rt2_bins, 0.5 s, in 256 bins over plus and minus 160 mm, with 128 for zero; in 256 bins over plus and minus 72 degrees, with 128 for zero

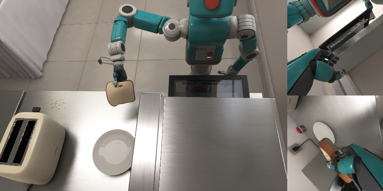R 338 -364 1095, 98 14 17, 17 4 -99, 12, tips 12 22 83, 14 40 83, 3 48 83, -8 40 80, -18 41 72. L 113 130 757, 92 -37 -15, -16 0 -99, 22, tips 10 -14 82, 14 -47 82, 3 -47 82, -8 -47 80, -18 -48 72. Camera 777 -96 1814, -48 -18 -86, -10 98 -15

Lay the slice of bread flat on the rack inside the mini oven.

0 89 172 130 134 120 162 207 128 128 128 128 128 128 128 128 128 128 128 128 128 128 128 128 128 128 128 128 128 164 128 128 128 128 128 128 128 128 128 128 128 128 128 128 128
